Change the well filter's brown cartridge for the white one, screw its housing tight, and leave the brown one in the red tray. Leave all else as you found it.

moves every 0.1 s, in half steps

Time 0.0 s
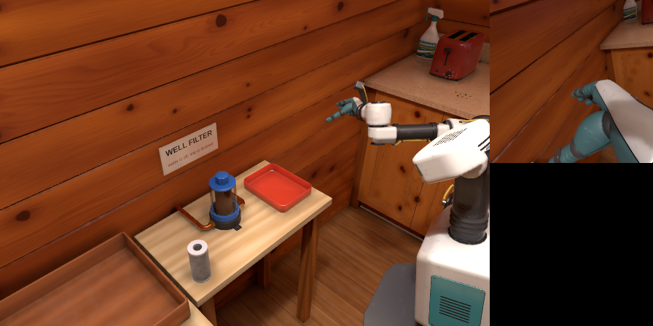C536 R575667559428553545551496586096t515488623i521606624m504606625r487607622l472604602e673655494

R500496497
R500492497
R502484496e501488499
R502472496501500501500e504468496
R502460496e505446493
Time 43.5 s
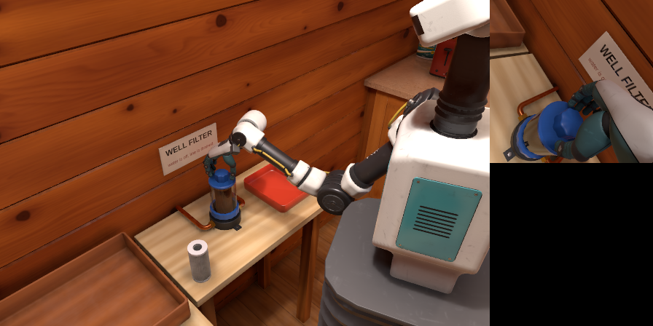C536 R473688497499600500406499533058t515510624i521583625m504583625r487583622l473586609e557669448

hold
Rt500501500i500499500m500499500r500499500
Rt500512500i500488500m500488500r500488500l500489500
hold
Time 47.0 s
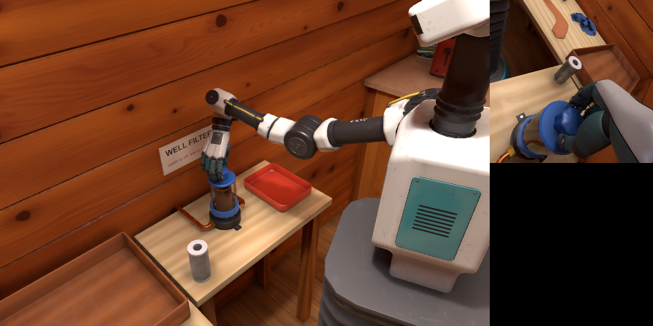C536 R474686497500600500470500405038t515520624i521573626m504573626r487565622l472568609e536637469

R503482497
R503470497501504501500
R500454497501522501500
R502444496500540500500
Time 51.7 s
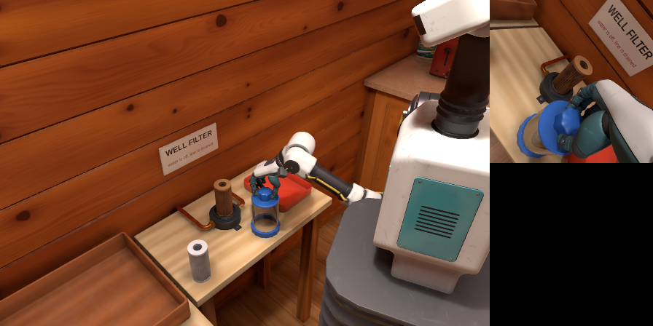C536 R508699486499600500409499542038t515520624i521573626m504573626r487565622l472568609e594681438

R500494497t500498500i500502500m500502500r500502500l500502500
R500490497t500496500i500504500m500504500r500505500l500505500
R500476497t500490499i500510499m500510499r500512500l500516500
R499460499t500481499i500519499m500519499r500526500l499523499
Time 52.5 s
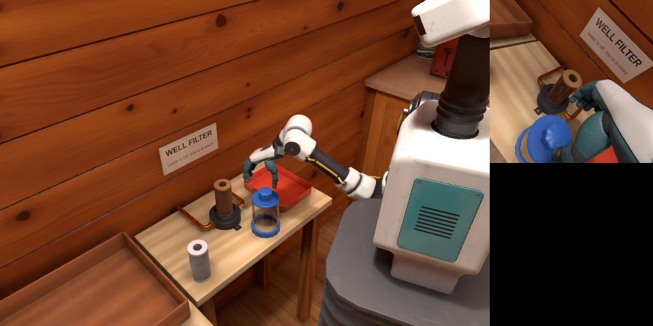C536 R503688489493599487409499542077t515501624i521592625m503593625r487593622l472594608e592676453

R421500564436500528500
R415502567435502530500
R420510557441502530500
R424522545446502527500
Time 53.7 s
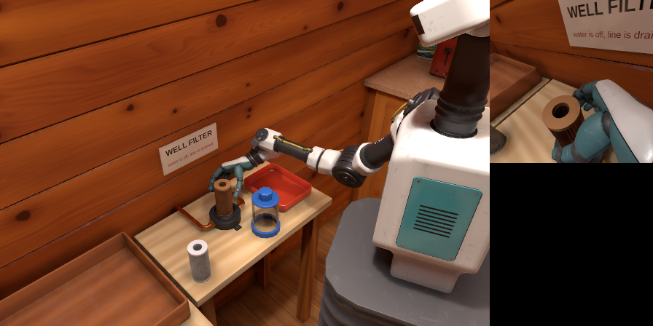C536 R474708499467564430409500542077t515501624i521592625m503593625r487593622l472594608e571664470

hold
hold
hold
R502498496
hold
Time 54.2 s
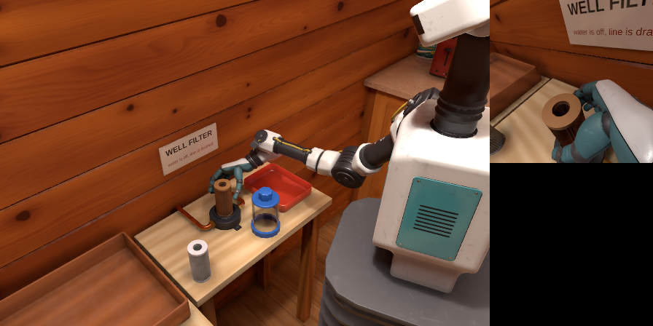C536 R473709498467564430409499542077t515501624i521592625m503593625r487593622l472594608e571664470

R502498496
R503498497
hold
hold
hold
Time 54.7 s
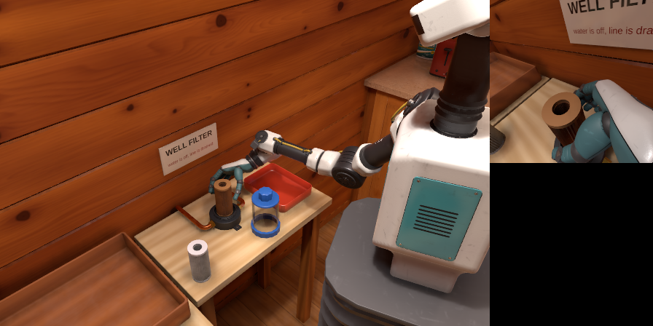C536 R474709498467564430409500542077t515501624i521592625m503593625r487593622l472594608e571664470

Rt500511500i500491500m501490500r500491500l500492502
Rt500513500i500488500m501488500r500488500l500489502
Rt500512500i500489500m500488500r500489500l500487501
Rt500501500i500500499m500499500r500494500l500496500
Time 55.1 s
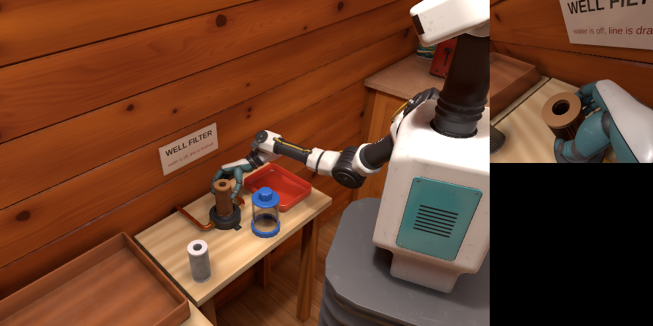C536 R474709498467564430409500542054t515512624i521581626m504581625r487581622l472580610e571664470

Rt500509500i500497500m500499500r500496500l500498499
R502496496t501520497i500491499m500496499
Rt502528494i499485498m500493498
Rm500492498
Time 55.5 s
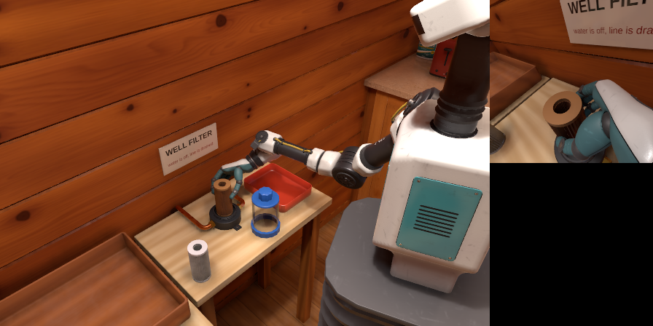C536 R474709498467564430409500542051t515516624i521582625m504582625r487578622l472580609e571664469

R500490497t502527494i499482498m500488498r500496500l500497500
R500474497r500495499
R501456499
R507442502
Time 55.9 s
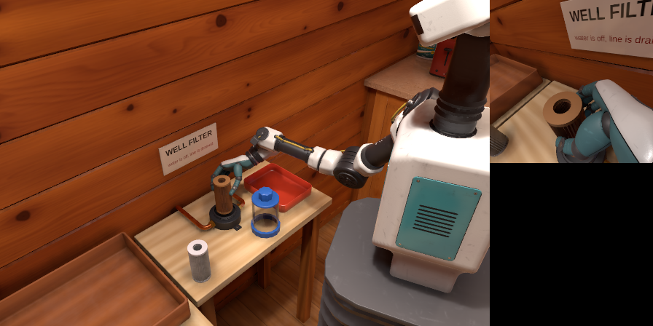C536 R474704498467564430409499542050t516516624i521581625m503581625r487576621l472577609e572664470

R525444512500504500500
R554460535501514499500
R581480556501522499500
R598492568501524499500
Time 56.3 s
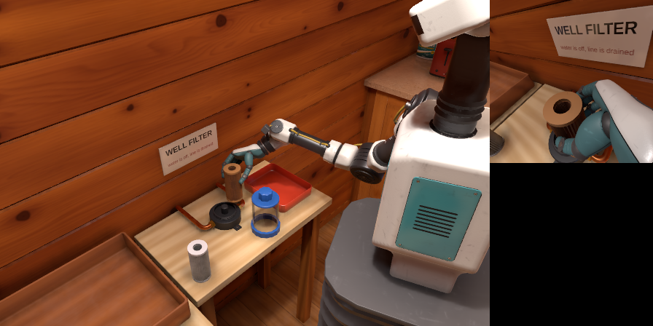C536 R485698507460565435414500552050t516516624i521581625m503581625r487576621l472577609e585664474

R603494571501524499500t500526494i500484498m501490498
R602494570501526499500
R600496568501526499500
R600496571500526500500
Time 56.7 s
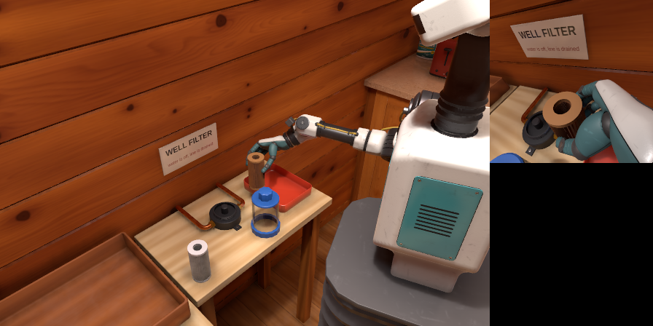C536 R505698522450566444425500566050t515515624i521581625m504581625r487576621l472577609e608656482

R596498569501524499500
R584506559501522499500
R565516544501518499500
R536526524
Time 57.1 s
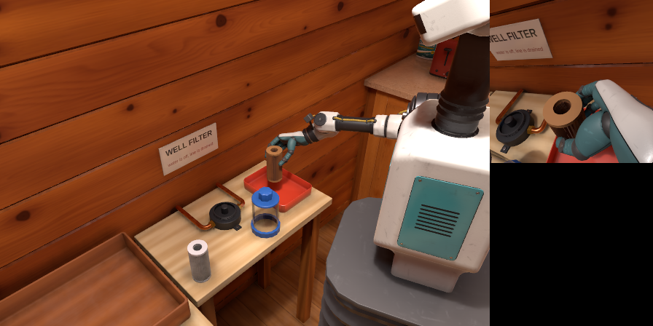C536 R520700534443566452435500576050t515515624i521581625m504581625r487576621l472577609e621644488

R514524509500504500500
R501516499
hold
hold
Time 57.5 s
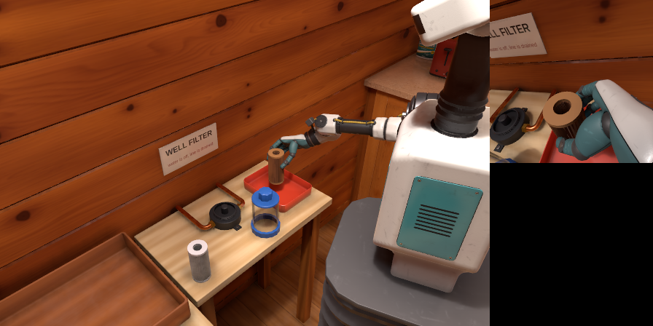C536 R521703534443566452436500576050t515515624i521581625m504581625r487576621l472577609e621645487

hold
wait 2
R497494500
hold
hold
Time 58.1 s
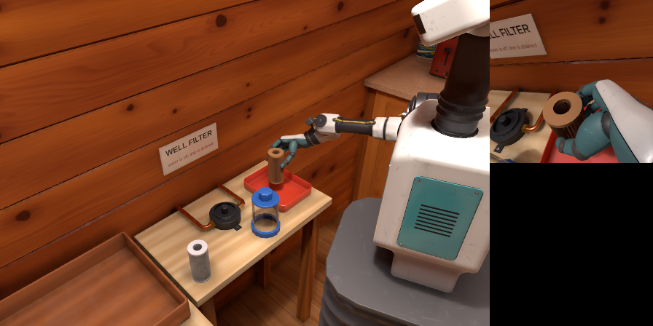C536 R521703535443566452436500576050t515515624i521581625m504581625r487576621l472577609e620645487

hold
R499508496
R500524497
R499540499
R499546499500500503500
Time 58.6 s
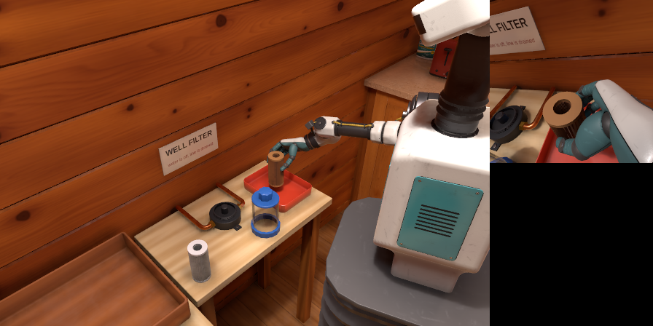C536 R521707535443566452435500576050t515515624i521581625m504581625r487576621l472577609e618649485

R497542497
R500532497
R500522497
R500514497
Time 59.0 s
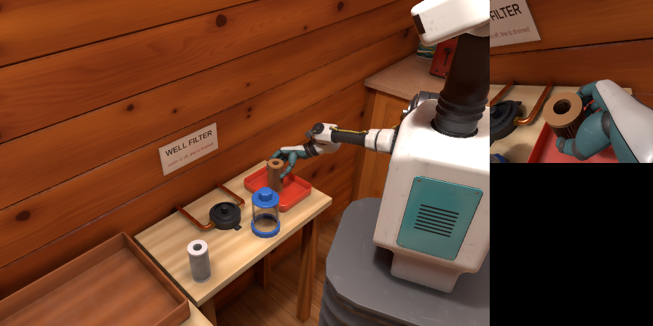C536 R521716535442565452435499576050t515515624i521581625m504581625r487576621l472577609e613653483

hold
R500500497
hold
hold
R499496499t500520497i499488499m500493499r501499500
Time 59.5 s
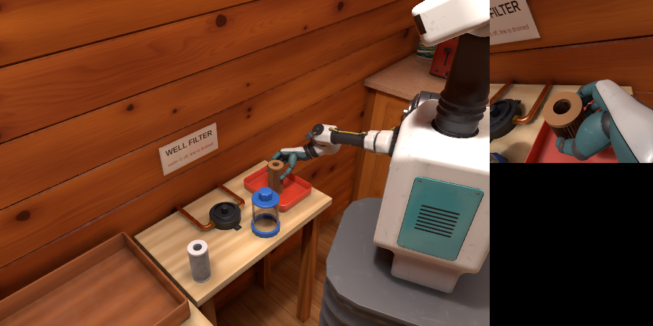C536 R521717535442565452435499576050t515515624i521581626m504581625r487576621l472577609e612654483

R499494499t500507500i500496500m500498500r500499500
R499492499t500499500i500501500m500501500r500501500l500501500
R499488499t500497500i500503500m500503500r500503500l500504500
R501474499t500496500i500505500m500505500r500506500l500506500
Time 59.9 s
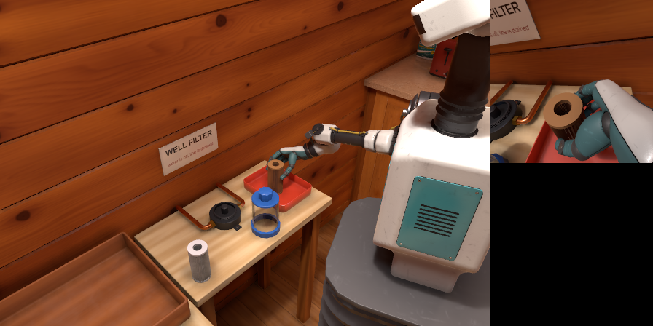C536 R521716535442565452435499576056t515512625i521583626m504583626r487578621l472580609e613654483

R503454500t500482499i500517499m500516499r500518500l500519497
R508428503i500514500m500514500r500518500l500517497
R506408503500498500500t500489500m500509500r500513500
R491400484500492500500i500501500l500503499
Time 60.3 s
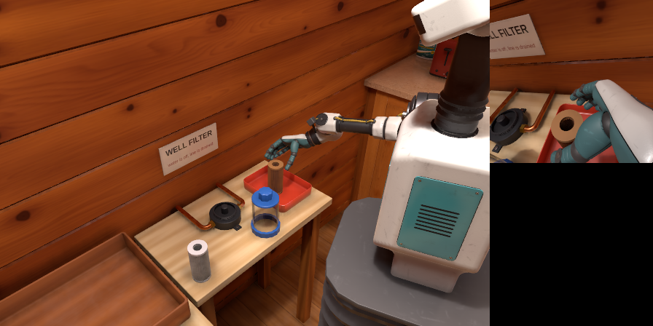C536 R522701536442566451435499576087t515496624i521598626m504597626r487597622l472598606e620645487

R468408462500484500500
R439436434500476500500
R419470414499470499500
R405492402497466500500
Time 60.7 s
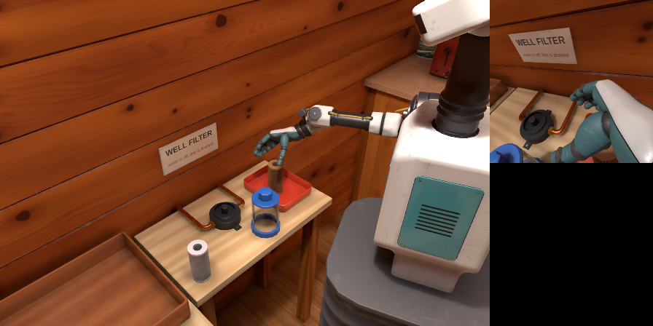C536 R510691522452566442423500564087t515496625i521597625m504597626r487597622l472598606e619644489

R400496399499464501500
R401498398500464500500
R404498398500466500500
R405498400500466500500
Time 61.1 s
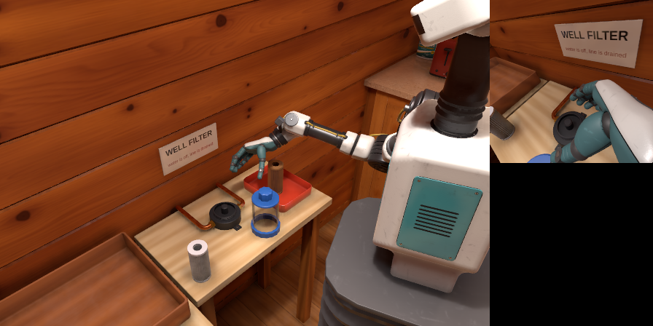C536 R491691502467565431410500543087t515496625i521597625m504597626r487597622l472598606e598660479

R405498400500464500500
R404498398500464500500
R405498400500466500500
R410498398500468500500
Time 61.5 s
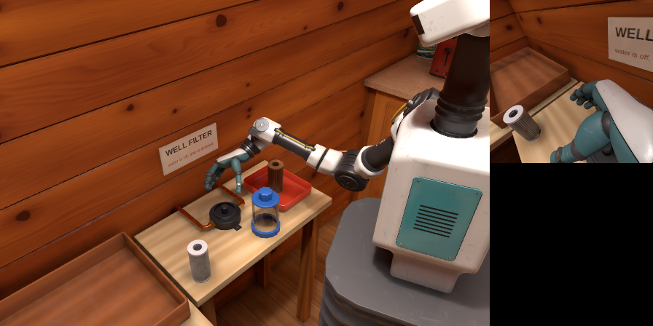C536 R475691484483565426403500523087t515496625i521597625m504597626r487597622l472598606e572665468

R415502396500470500500
R428510395500474500500
R445516396501480501500
R462524399501486501500
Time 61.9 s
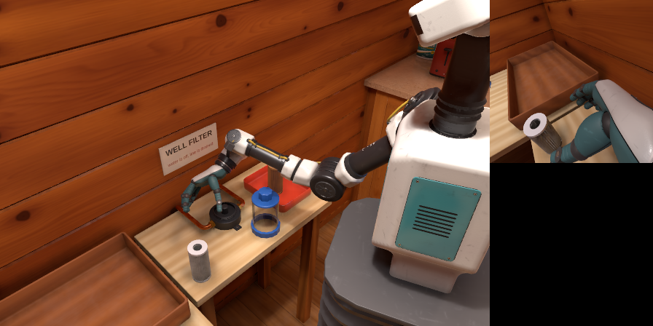C536 R459694461498564424400500503087t515496625i521597625m504597626r487597622l472598606e553663456

R477528407501492499500
R488524424500496500500
R495518447500498500500
R500508473
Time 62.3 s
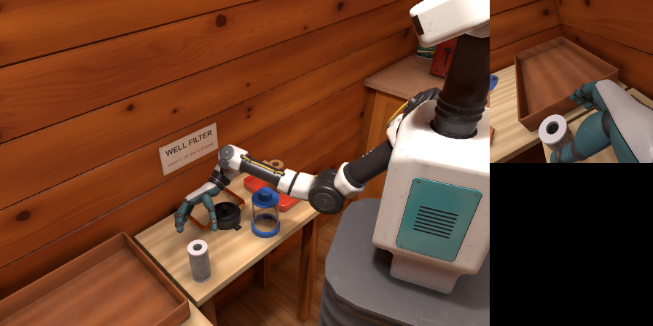C536 R457699447500564424400500500087t515496625i521597625m504597626r487597622l472598606e550666446

hold
hold
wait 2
R503498497
hold
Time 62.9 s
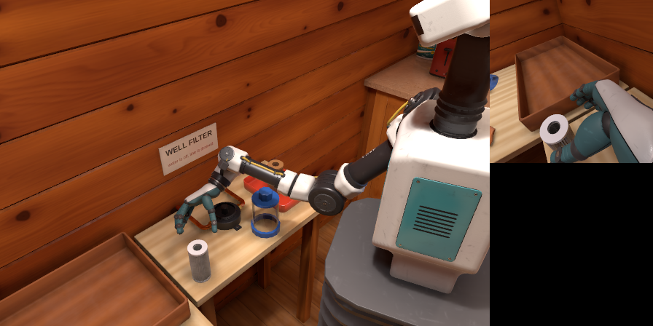C536 R457699447500564424400500500087t515496625i521597625m504597626r487597622l472598606e551666445

R503498497
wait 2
R502508490t500504500i500495500m500495500r500495500l500496502
R504522483
R504540472
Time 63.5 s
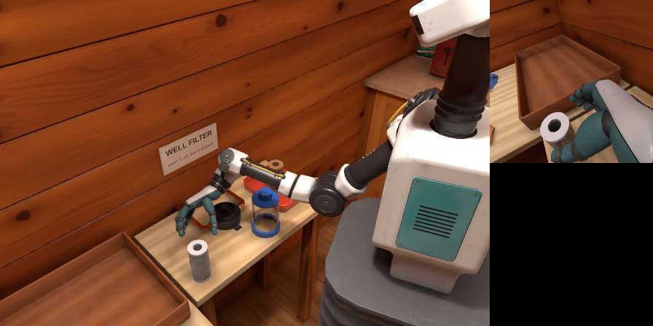C536 R458702446501564424400500500079t515499625i521593625m504594626r487594622l472595607e551667444

R503550468m500499500
R503556465501500501500t500509501i500495501m500498500
R504554466t500502500i500498500m500499500
R504544472t500508500i500495500m500497499
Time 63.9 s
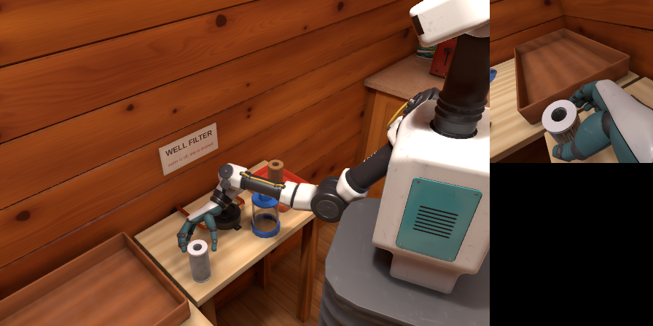C536 R458713440500565424400500499071t515505625i521589626m504592626r487593622l472594607e551668440

R504530478t500495499i500503499m500501499
R502514487t500496499m500501500
hold
Ri500501500
